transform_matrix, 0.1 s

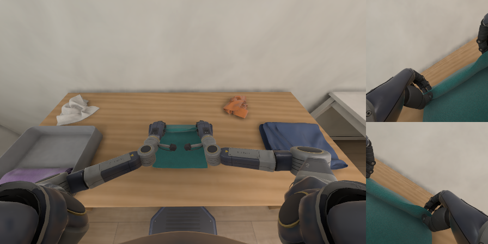R 517 -89 838, 53 10 -84, 85 -1 53, 4, tips 17 42 122, 21 62 126, 4 61 126, -13 55 122, -27 57 109. L 515 111 839, 53 -10 -84, -85 0 -53, 3, tips 18 -41 123, 21 -60 126, 5 -58 125, -13 -54 122, -27 -55 110. Base. Head 0 52. Camera 109 0 1426, 62 0 -79, 0 -100 0
right matrix: -0.046 0.846 0.532 0.517 0.995 -0.011 0.102 -0.089 0.092 0.534 -0.841 0.838; gripper: 0.004; thumb: 0.017 0.042 0.122; index: 0.021 0.062 0.126; middle: 0.004 0.061 0.126; ring: -0.013 0.055 0.122; little: -0.027 0.057 0.109
left matrix: -0.051 -0.846 0.531 0.515 -0.995 -0.004 -0.102 0.111 0.088 -0.534 -0.841 0.839; gripper: 0.003; thumb: 0.018 -0.041 0.123; index: 0.021 -0.060 0.126; middle: 0.005 -0.058 0.125; ring: -0.013 -0.054 0.122; little: -0.027 -0.055 0.110
base: 0.000 0.000 0.000
head: -0.002 0.902

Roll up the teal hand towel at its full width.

right matrix: -0.045 0.848 0.529 0.515 0.995 -0.011 0.102 -0.090 0.092 0.531 -0.843 0.837; gripper: 0.000; thumb: 0.017 0.051 0.119; index: 0.021 0.051 0.122; middle: 0.004 0.055 0.123; ring: -0.012 0.055 0.122
left matrix: -0.050 -0.851 0.523 0.513 -0.995 -0.004 -0.102 0.111 0.089 -0.525 -0.846 0.837; gripper: 0.000; thumb: 0.016 -0.052 0.118; index: 0.021 -0.050 0.122; middle: 0.005 -0.053 0.123; ring: -0.013 -0.053 0.121; little: -0.027 -0.054 0.110
head: 0.000 0.902
